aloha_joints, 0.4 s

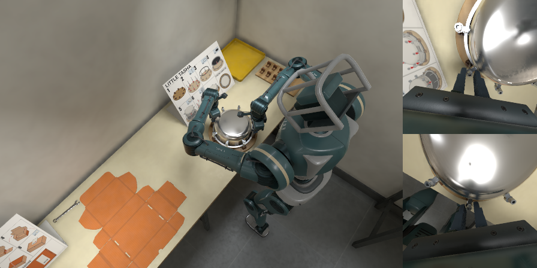R joints 73 20 -94 119 71 -90 44, 302 -19 102, -1 -1 -100, 83 -56 0, 18. L joints 82 25 -97 83 84 -80 -47, 504 103 102, 0 1 -100, -96 28 0, 18. Torso joints 474. Base. Camera -118 605 1381, 40 -27 -88, -65 -76 -6
[1.433, 0.442, -1.684, 1.452, 1.465, -1.392, -0.828, 0.17, 1.268, 0.348, -1.637, 2.076, 1.246, -1.569, 0.760, 0.17, 0.474, 0.000, 0.000, 0.000]

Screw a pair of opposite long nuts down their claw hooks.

[1.410, 0.449, -1.651, 1.458, 1.438, -1.407, 0.097, 0.17, 1.355, 0.335, -1.715, 2.071, 1.296, -1.492, -0.149, 0.17, 0.475, 0.000, 0.000, 0.000]
